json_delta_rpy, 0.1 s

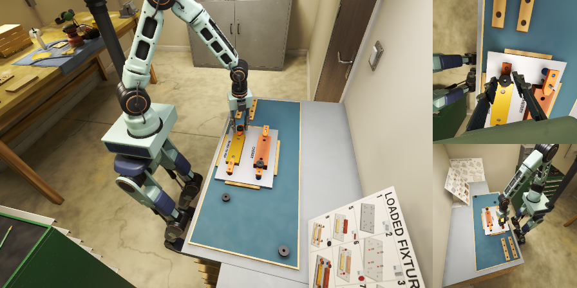R 400 169 77, 0 2 -100, 92 39 1, 43. Base. Camera 549 -608 786, -23 66 -72, 96 25 -8

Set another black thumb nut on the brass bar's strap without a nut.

{"arm": {"position": {"x": 0.0, "y": -0.1, "z": 10.0}}}
